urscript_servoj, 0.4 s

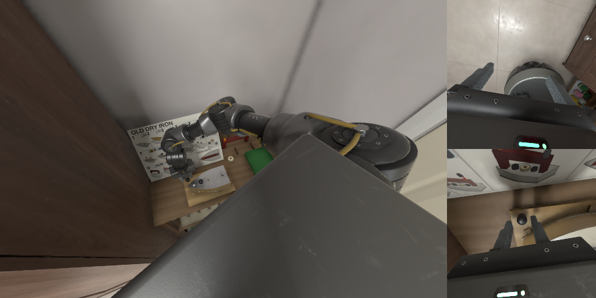R joints 64 12 -103 70 -64 -18 -20, 500 -123 847, 0 0 -100, -24 -97 0, 38. L joints 0 4 129 38 3 -41 118, -57 452 569, 0 0 -100, 93 -36 0, 110. Torso joints 923. Base. Head -40 55. Camera 106 -46 1608, 44 -37 -82, -64 -77 0
servoj([1.1121, 0.2129, -1.7899, 1.2169, -1.1142, -0.3149, -0.3477]) # right
rq_move(167) # right
servoj([-0.0023, 0.0628, 2.2460, 0.6626, 0.0472, -0.7147, 2.0630]) # left
rq_move(0) # left
set_torso([0.923])
set_base([0.000, 0.000, 0.0000])
set_head([-0.6975, 0.9591])

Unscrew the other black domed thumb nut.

servoj([1.1230, 0.2840, -1.6524, 1.3883, -1.2755, -0.3792, 0.2260]) # right
set_base([0.000, 0.000, 0.0005])
